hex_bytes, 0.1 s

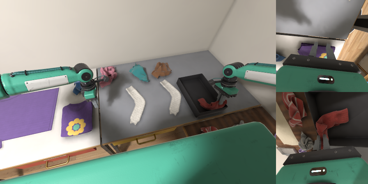R 497 620 376, 6 94 -32, -18 33 93, 9. L -239 591 347, 5 98 -19, 23 -20 -95, 30. Base. Head -12 54. Camera 1512, 0 81 59, 100 0 0

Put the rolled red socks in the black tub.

8138338128A67E67BAF01800800800800800800BA2800800800800800
